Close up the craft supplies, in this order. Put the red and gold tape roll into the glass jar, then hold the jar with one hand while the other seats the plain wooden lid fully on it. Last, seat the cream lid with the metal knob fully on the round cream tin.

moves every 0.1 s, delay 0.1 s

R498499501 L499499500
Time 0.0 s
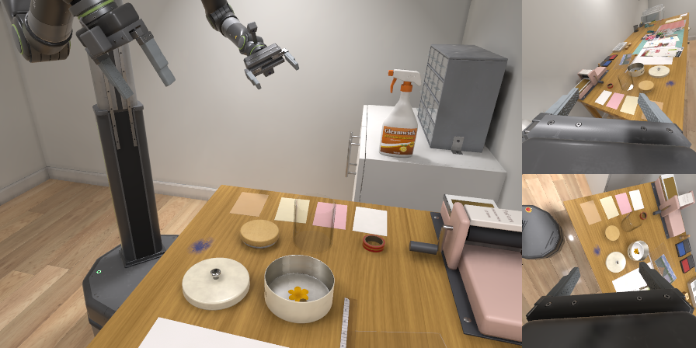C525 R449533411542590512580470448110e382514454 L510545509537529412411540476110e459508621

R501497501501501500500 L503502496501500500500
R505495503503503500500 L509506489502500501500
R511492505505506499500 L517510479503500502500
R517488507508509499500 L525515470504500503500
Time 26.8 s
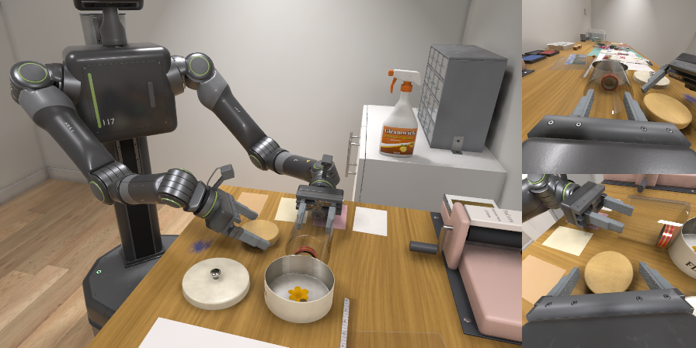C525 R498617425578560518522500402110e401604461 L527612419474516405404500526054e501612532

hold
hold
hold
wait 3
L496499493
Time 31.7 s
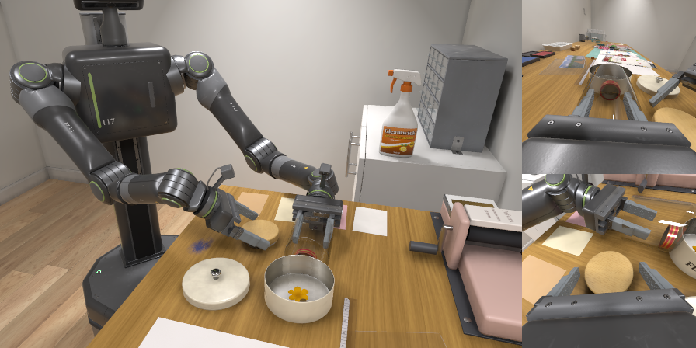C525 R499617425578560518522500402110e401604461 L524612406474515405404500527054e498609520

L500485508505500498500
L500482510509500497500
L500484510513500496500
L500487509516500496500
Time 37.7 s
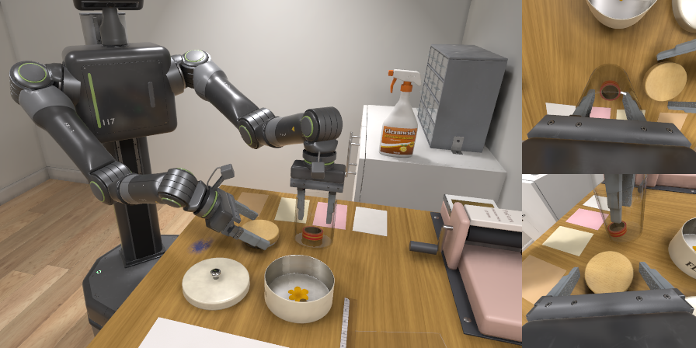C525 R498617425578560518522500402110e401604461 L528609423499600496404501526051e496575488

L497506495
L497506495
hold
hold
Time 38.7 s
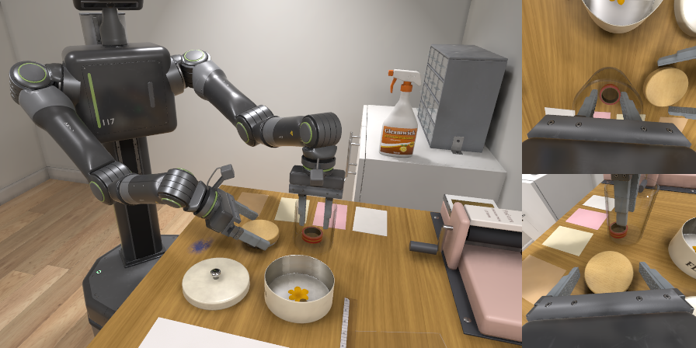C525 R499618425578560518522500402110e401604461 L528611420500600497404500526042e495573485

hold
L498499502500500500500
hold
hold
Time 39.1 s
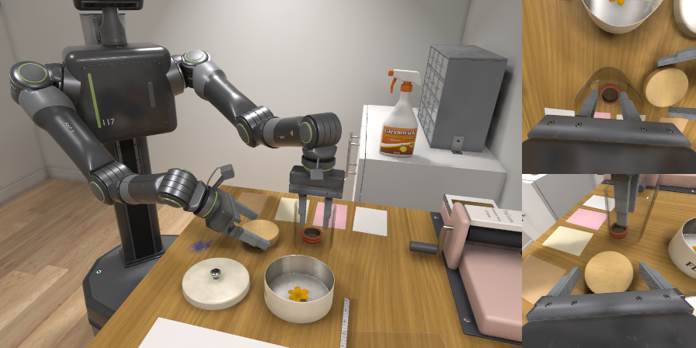C525 R498617425578560518522500402110e401604461 L528611420499600496404500527033e495573486

hold
hold
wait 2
L498491501497500501500
L498483500493500502500
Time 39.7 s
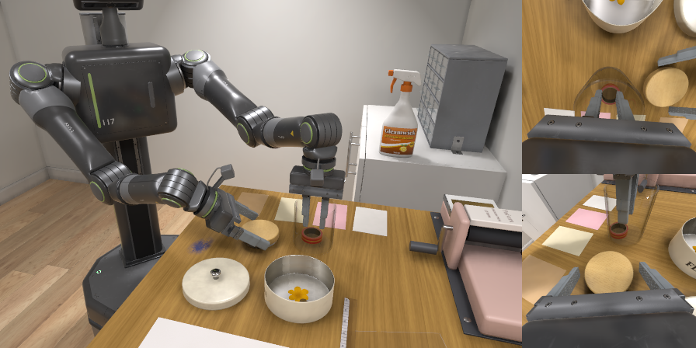C525 R499618425578560518522500402110e401604461 L528611420499600496404500526026e495573486

L499475500488500503500
L499469500485500504500
L499467500484500505500
L498470501483500505500
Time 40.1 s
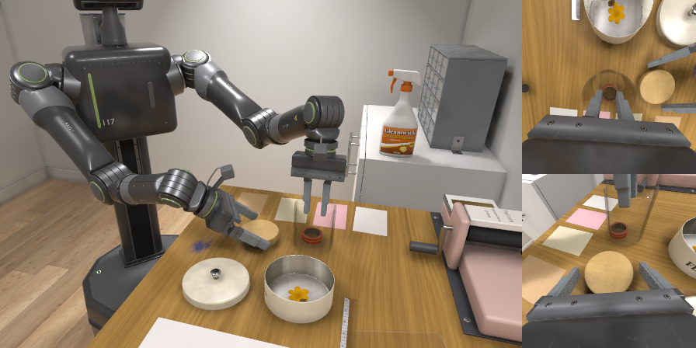C525 R499618425578560518522500402110e401604461 L528601420495598480404500527026e499576491

L499475502482500505500
L500482505483500505506
L501489509483500505500
L502496512483500505534
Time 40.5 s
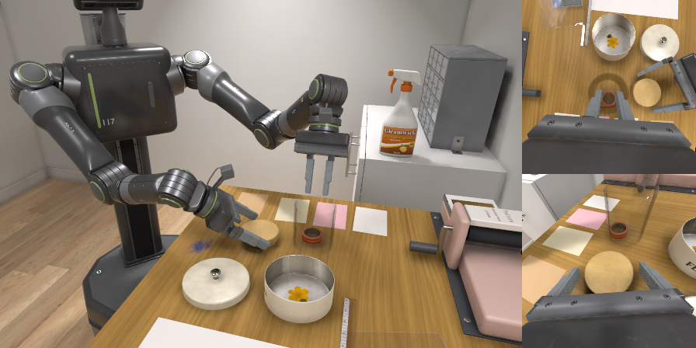C525 R499618425578560518522500402110e401604461 L528590421488589455404500526026e507580500

L502501514483501505500
L502504515483501504540
L503505516482500504540
L503505516482500505540
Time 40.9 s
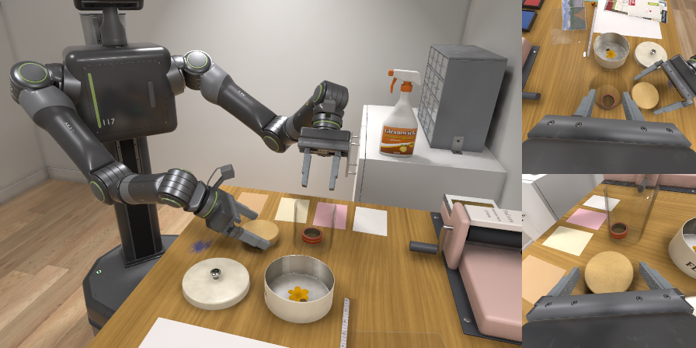C525 R499618425578560518522500402110e401604461 L530590426482573434404500527056e513590517

L502507514483500505537
L501510511483500505526
L500514506483501505500
L499517502483501505500
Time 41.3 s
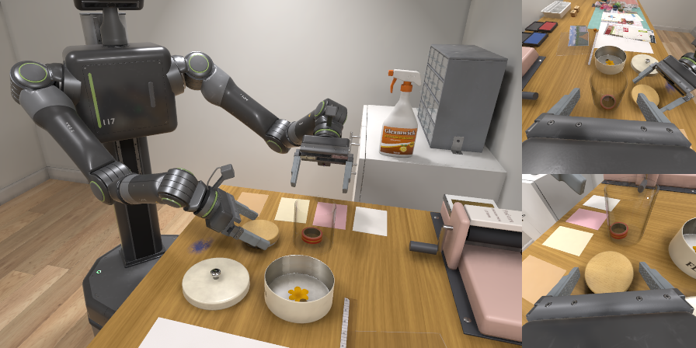C525 R499617425578560518522500402110e401604461 L531594432477552417404500527110e514599536

L498519498483500505500
L498520495484499504500
L496518487488499503500
L493516479493500502500
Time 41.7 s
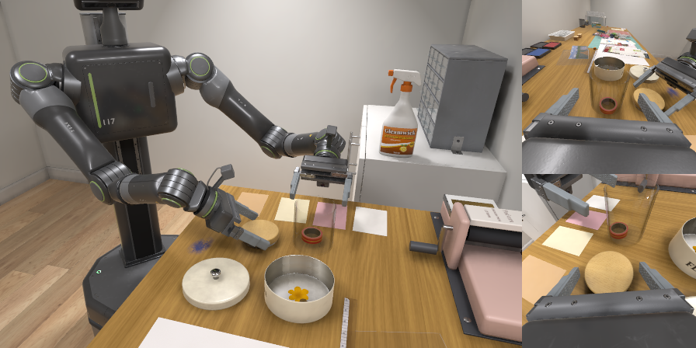C525 R499618425578560518522500402110e401604461 L531603432474528407404500527110e509607543

L491513475
L491510476
L492508480
L494506484
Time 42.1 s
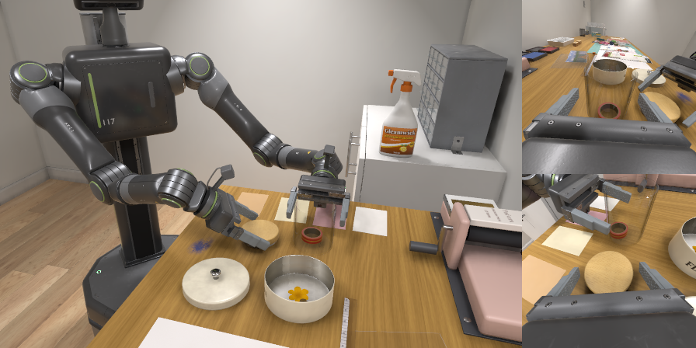C525 R498618425578560518522500402110e401604461 L528609422473521406404500527110e503610534

L497503491
hold
hold
hold
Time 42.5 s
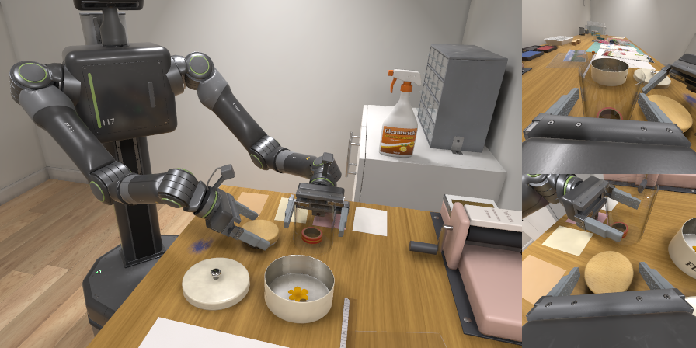C525 R499617425578560518522500402110e401604461 L527611417474521406404500527110e502610530

hold
R499499501500500500460 L498499501500500500460
R499499501500500500460 L498499501500500500460
R498499501500500500460 L499499500499500499460
R498499500 L499498500499500499460
R499499500500500500460 L499498501500500500460
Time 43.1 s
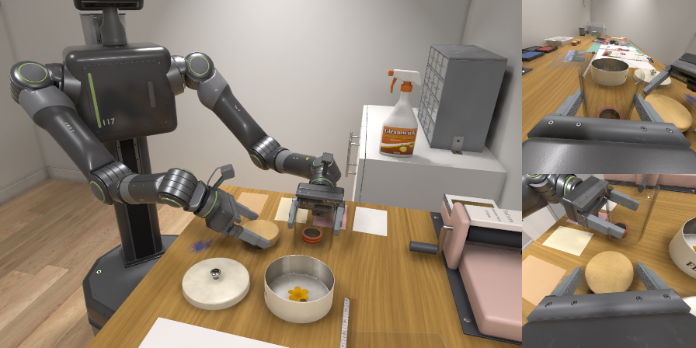C525 R498618425578560518522500402094e401604461 L527611417474521406404500527090e501610530

R499499500500500500460 L498498501500500500490
R498497501499500500490 L498498501500500500490
R498489501499500500490 L498498500500500500490
R499479501500500500490
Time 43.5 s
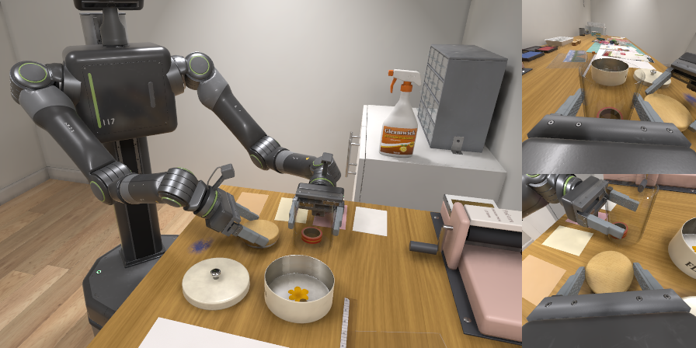C525 R498617425578561517522499402088e401604461 L527611417474521406404500527089e501611530

R499466501
R499455500 L499498501
R500450500
R504451500500501499500
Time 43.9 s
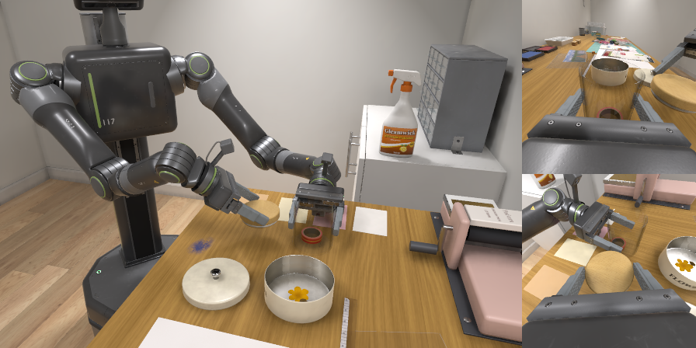C525 R499601425577561517522500402088e403599458 L527611417474521406404500527089e501611530

R515455499500504499500
R527463497500508500500
R538476494500511500500
R544489493500512499500
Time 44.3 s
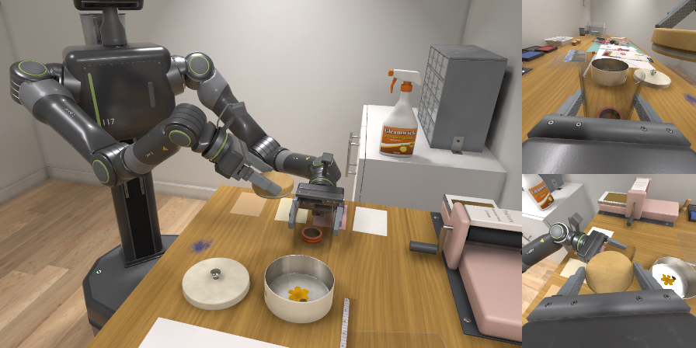C525 R508583424579561511514500401088e409587453 L527611417474521406404500527089e501611530

R543500492500512499500
R538505493499512500500
R526510496499509500500
R512515498499505499500
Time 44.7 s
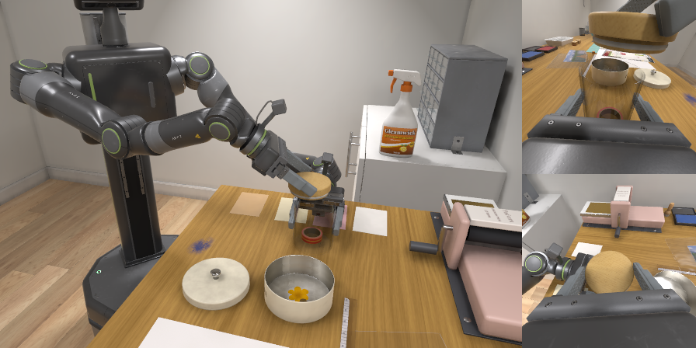C525 R527584420579561497497500400088e418569454 L527611417474521406404500527089e501611530

R502513499500502499500 L498498500
R498506500
hold
hold
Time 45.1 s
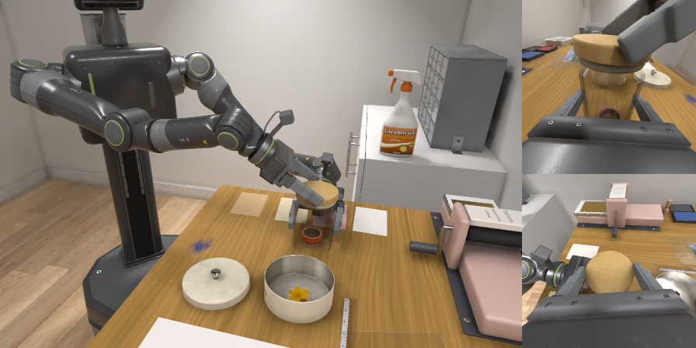C525 R529588419579561495494500400088e420565455 L527611417474521406404500527089e501611530

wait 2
R496499502
R495498503 L499497501
R495498503
hold
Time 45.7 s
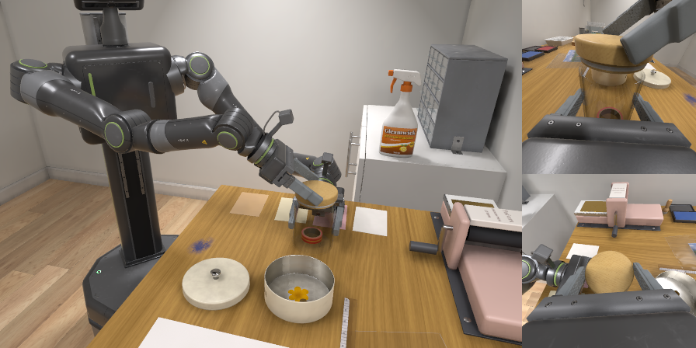C525 R529588420579561495494500400088e419566455 L527611417474521406404500527089e501610530

hold
hold
R497503502
R497508502
R497510502
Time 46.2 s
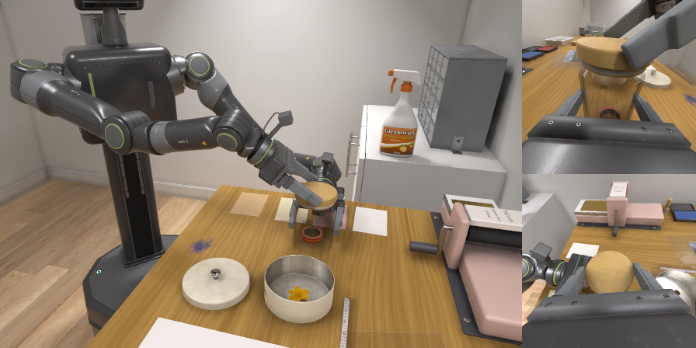C525 R529590420579561495494500400088e419567455 L527611417474521406404500527089e502610530

R497509502
R497509502
R497508502
R496508502
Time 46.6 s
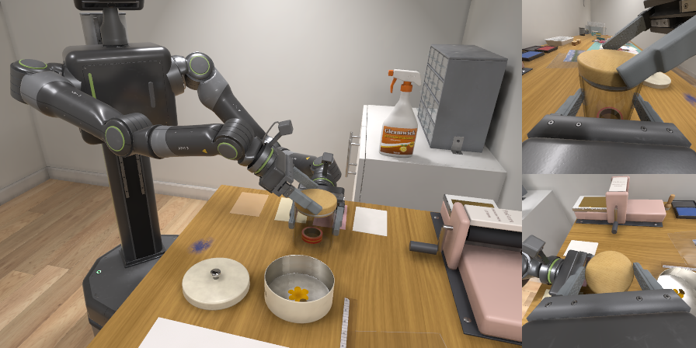C525 R529594420580560495494500400088e419568455 L527611417474521406404500527089e502610530

R496510502
R496510502
hold
hold
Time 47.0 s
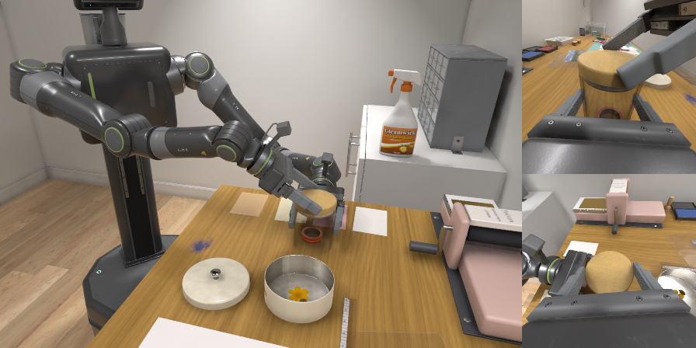C525 R529594420581559495494499400088e419569455 L527611417474521406404500527089e502610530

R496505502
R496501502501500502516 L498497500500500500521
R497500502
R497500502500500502500
L499498501
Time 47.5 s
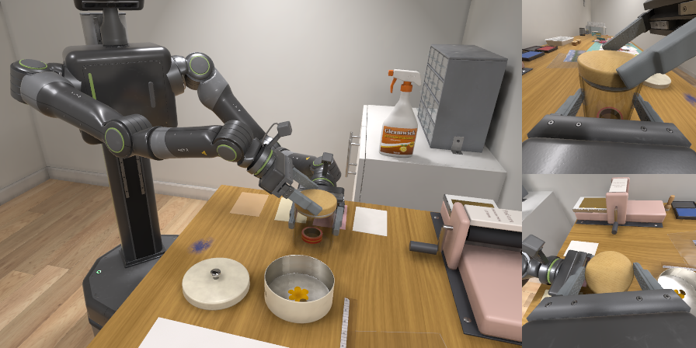C525 R529594420580560495494500400088e419569455 L527611417474521406404500527092e502611530

hold
hold
R495497502
R491489502
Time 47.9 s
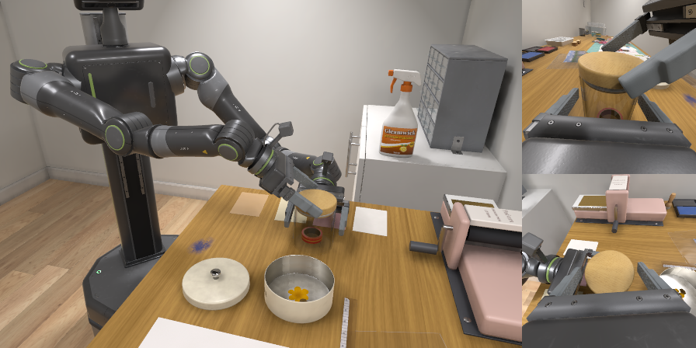C525 R529595420579561495494500400104e419568455 L527611417474521406404500527110e502610530

R486481502 L498498502
R475476501 L500492508
R463477500 L503484515501500500500
R453484498 L504472520504500499500
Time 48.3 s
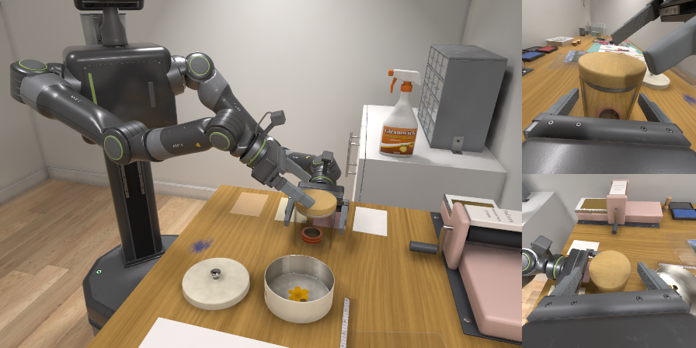C525 R523588420579561495494500400104e417576456 L527610419474521406404500527110e502610531

R448493497500501500500 L504464523509500497500
R447498496 L503462519514499496500
R447499495 L500464512517499495500
R446499494 L491468501518500495500
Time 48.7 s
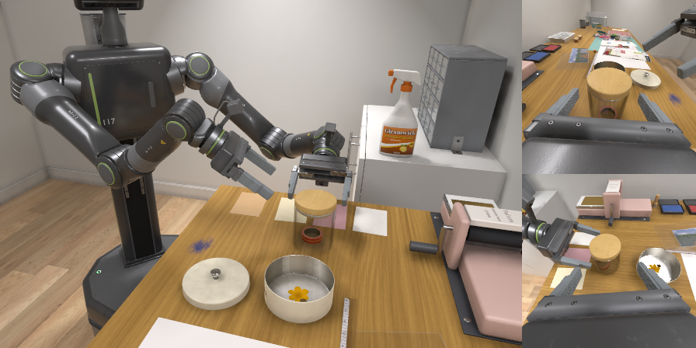C525 R502583419579561494493499400104e409592457 L530596428476534409403500526110e510604537

R446499495500500501500 L481474491517500495500
R447498495 L469485479513501496500
R447498495500501501500 L460494471509502497500
R446499495 L457500466508503498500
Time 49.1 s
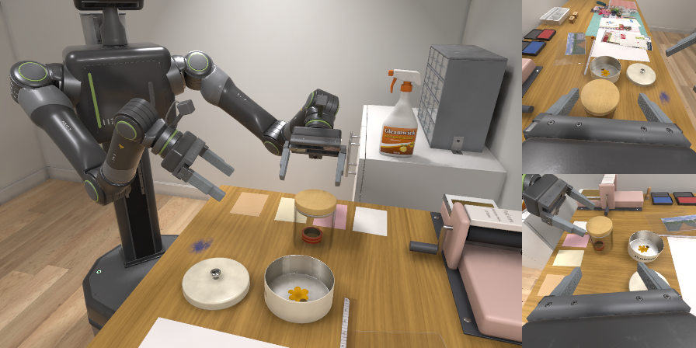C525 R478583417579561493492499400104e399602455 L522585424478556420404501526110e511596523

R447498496 L457502466507503498486
R448498496501500500500 L456506467506502498500
R450498496 L457510467506502498465
R460499496 L459515467506503498500
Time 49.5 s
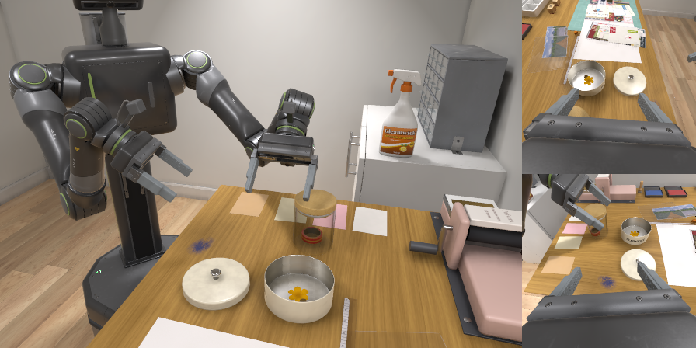C525 R455582415579561492491500400104e384609448 L504587409477565428405500530110e497596503

R472499498500500501500 L460519469506503497460
R486499499 L462522470506502497461
R495499500500500500500 L464522472506502498465
L471518478505501499500
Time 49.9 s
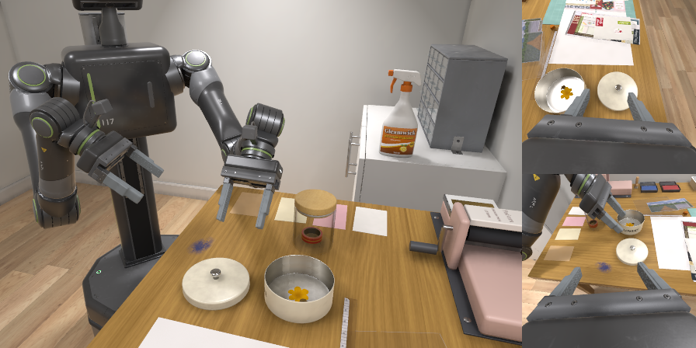C525 R443582413578562492491499400104e372611442 L486595394477573435406501534063e481595489

L480511485503501499500
L490505493
hold
hold
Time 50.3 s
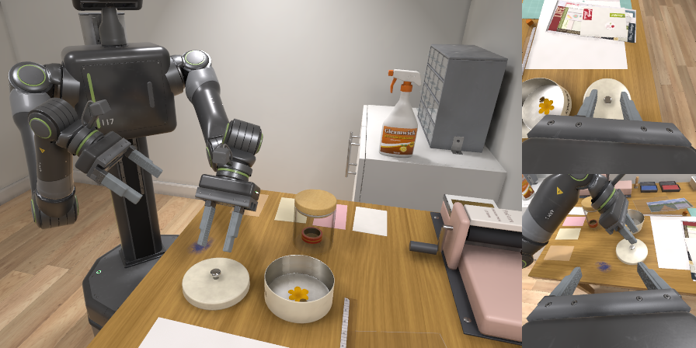C525 R442582413578562492491500400104e372611442 L476601387477577440407500536042e473592483

hold
hold
R501499501
R502499500 L500500502
R502500500
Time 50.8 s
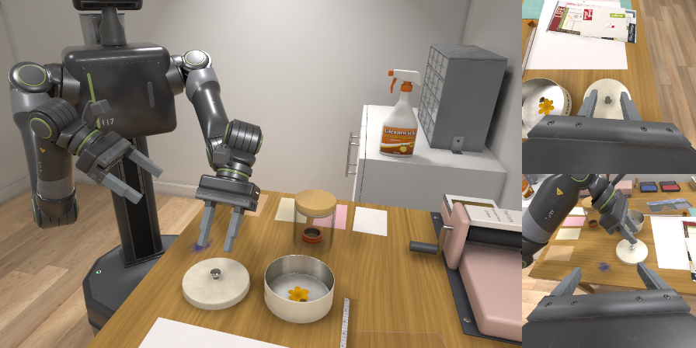C525 R443582413578562492491500400104e372611442 L477601387477577440407500536042e473592483

hold
R500499501 L500499501
hold
L500500501
L500507500
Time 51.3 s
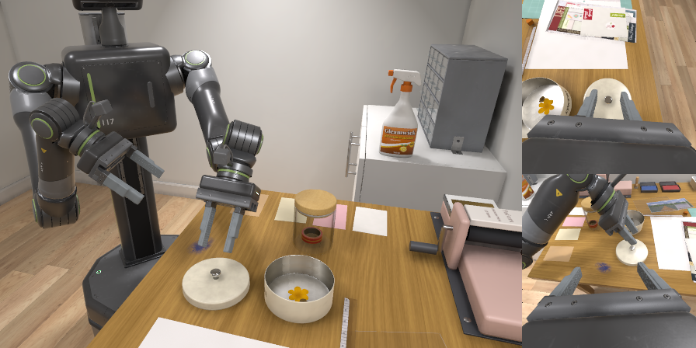C525 R443582413578562492491500400104e372611442 L477602387477577440407500536042e473592483

L499517499
L498524499
L499526500
L500522501
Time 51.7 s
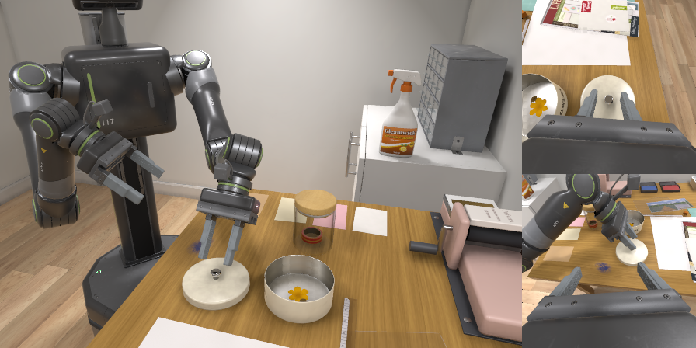C525 R443582413578562492491500400104e372611442 L476610386477577440407500536042e472595484

L500516501
L500509501
hold
hold
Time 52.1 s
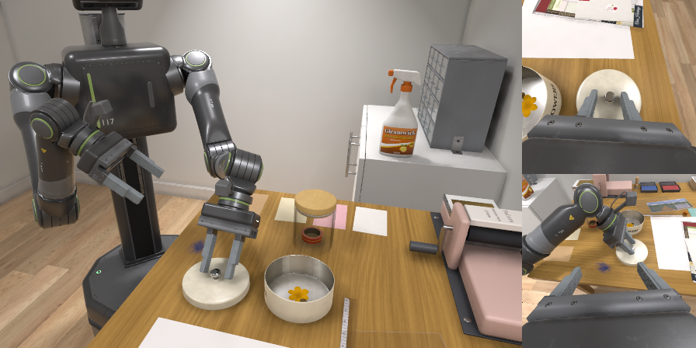C525 R443582413578562492491500400104e372611442 L477617386477577440407500536042e471597486

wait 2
L499499501500500500460
L499499501500500500460
L499499501500500500460
L500499502
L500499502500500500462
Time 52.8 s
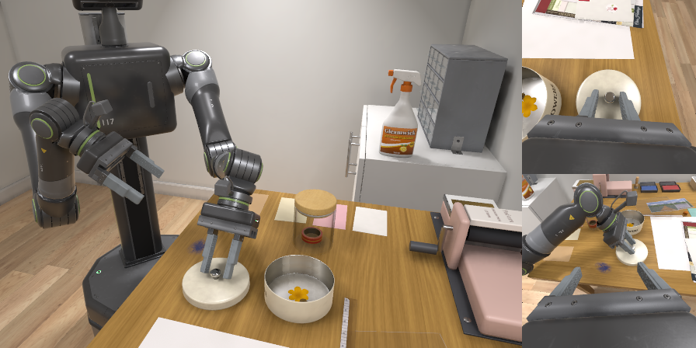C525 R443582413578562492491500400104e372611442 L476616386477577440407500536031e470597486

hold
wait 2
L500495501
L500485501
L501471500
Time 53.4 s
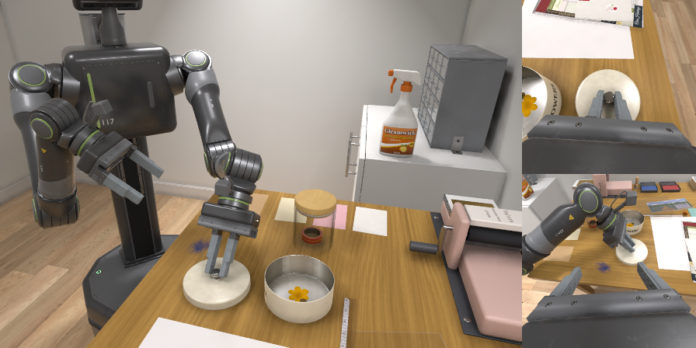C525 R443582413578562492491500400104e372611442 L477616386477577440407500536020e471597486

L505459500500498500500
L515455498500496500500
L531463495500493500500
L546475492500489500500
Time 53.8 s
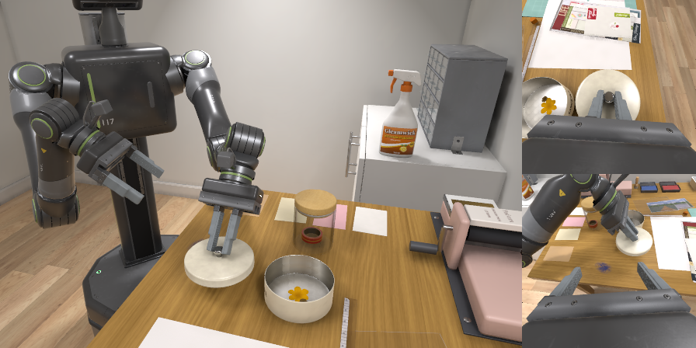C525 R443582413578562492491500400104e372611442 L480600385479577439406500533020e475590482

L553488491499487500500
L554497491499487499500
L554503491500486499500
L546507492500488500500
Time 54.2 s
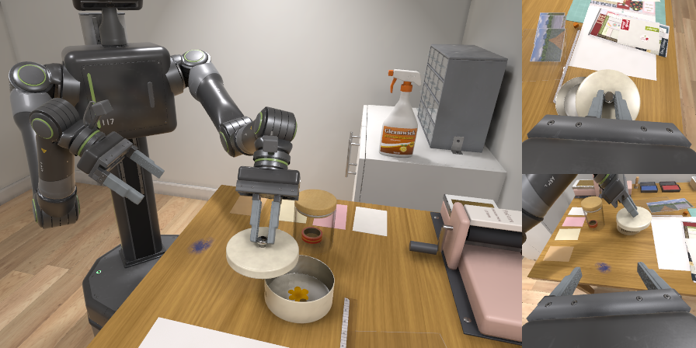C525 R443582413578562492491500400104e372611442 L502594381490577437401500516020e484577481

L528513496499493500500
L512515500499497499500
L502509501500499499500
hold
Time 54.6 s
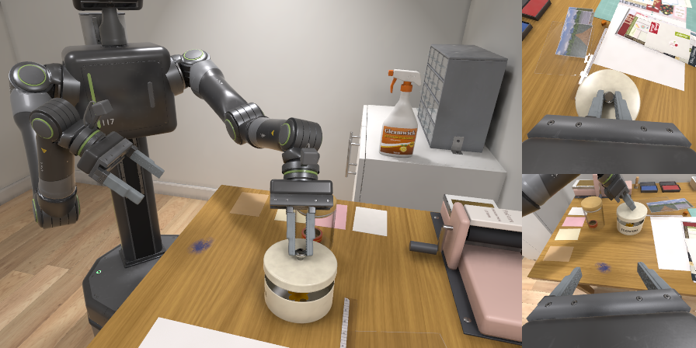C525 R443582413578562492491500400104e372611442 L516599378498577436400500504020e488569480

hold
hold
hold
hold
L497499503
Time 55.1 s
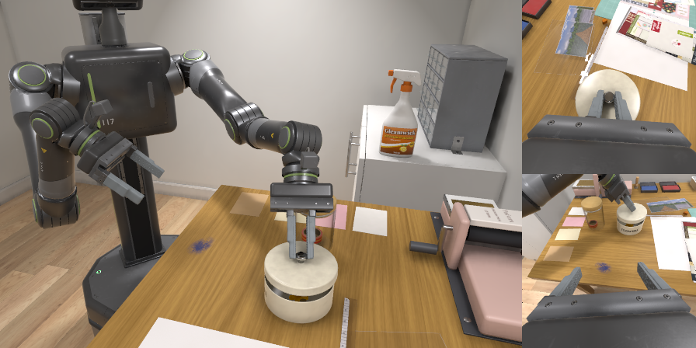C525 R443582413578562492491500400104e372611442 L516600378498577436400500504020e487569479

hold
hold
hold
L499505502
L499511503
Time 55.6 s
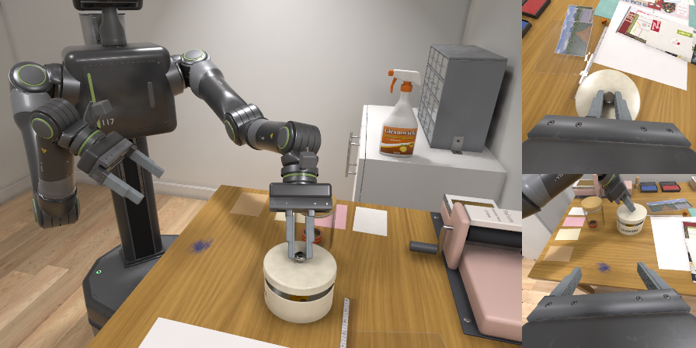C525 R443582413578562492491500400104e372611442 L516600378498577436400500504020e487570480

L498513503
L498511502
L499510502
L499509503
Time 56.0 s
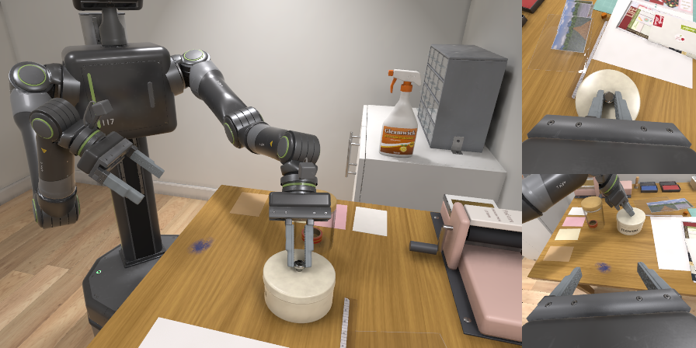C525 R443582413578562492491500400104e372611442 L516606378498577436400500504020e487572480

L499508503
L499509503
L499509503
hold
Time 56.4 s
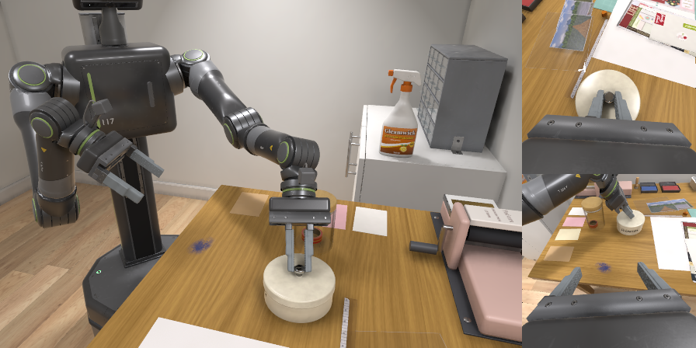C525 R443582413578562492491500400104e372611442 L516607378498576435400501504020e487573480

hold
hold
L499505503
L499501503502500500531
hold
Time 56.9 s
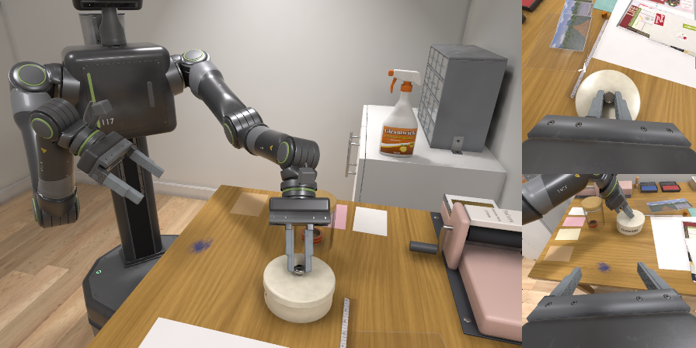C525 R443582413578562492491500400104e372611442 L516607378498576435400500504020e487573480

L499500503
hold
hold
hold
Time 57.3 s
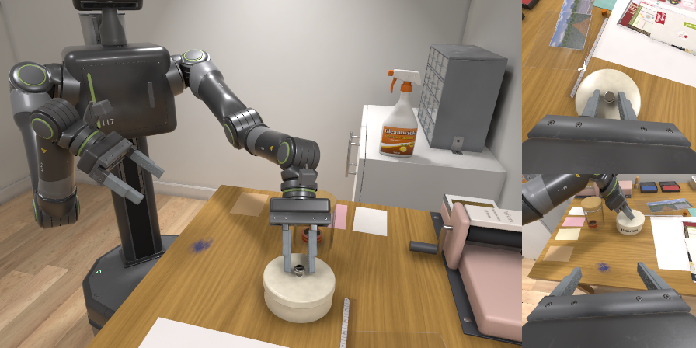C525 R443582413578562492491500400104e372611442 L516608378498577436400500504040e487573480

L498498502
hold
L499497503
L499491505
L499483507500500500503
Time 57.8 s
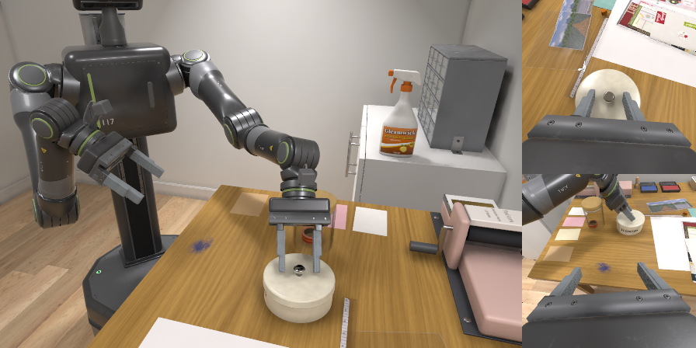C525 R443582413578562492491500400104e372611442 L516607378498577436400501504051e487573480

L499471510
L499462514500500500515
L499459516
L500461516500500500519
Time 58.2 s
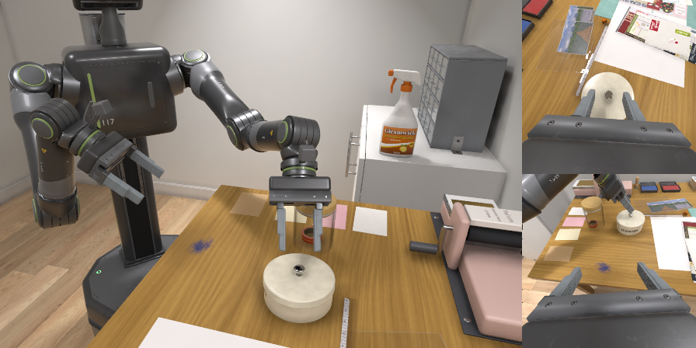C525 R443582413578562493491500400104e372611442 L516596382498577436400501504051e489574482

L500469513
L499480509
L499490504
hold
